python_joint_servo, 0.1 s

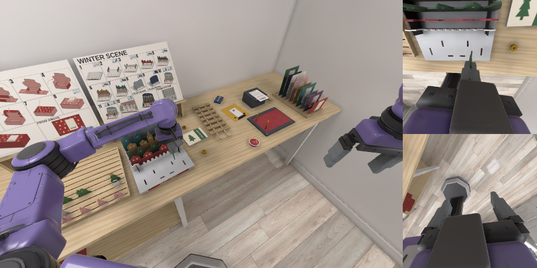R joints 170 65 29 118 -22 -114 75, 400 -321 360, 0 0 -100, 0 -100 0, 94. L joints 75 46 101 97 -62 -113 117, 521 202 148, -2 1 -100, 50 -87 -1, 3. Torso joints 787. Base. Camera 129 12 702, 67 11 -74, 16 -99 0
right.servo_j([2.971, 1.127, 0.513, 2.053, -0.382, -1.993, 1.312])
right.gripper.move(0.094)
left.servo_j([1.315, 0.811, 1.765, 1.694, -1.090, -1.972, 2.034])
left.gripper.move(0.003)
torso.move(0.787)
base.move(0.000, 0.000, 0.000)

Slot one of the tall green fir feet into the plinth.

right.servo_j([2.972, 1.125, 0.514, 2.053, -0.378, -1.994, 1.313])
left.servo_j([1.260, 0.688, 1.743, 1.572, -1.206, -1.873, 2.151])
left.gripper.move(0.000)
